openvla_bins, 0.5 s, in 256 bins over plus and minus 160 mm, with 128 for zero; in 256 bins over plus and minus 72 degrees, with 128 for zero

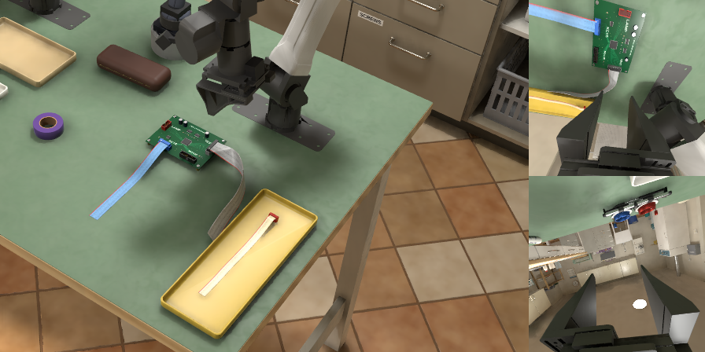R -619 -289 1615, -45 80 -40, 89 33 -33, 75. L -81 -128 1541, 5 75 66, 53 -58 62, 44. Camera 1148, 8 -69 -72

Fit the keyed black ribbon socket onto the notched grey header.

done
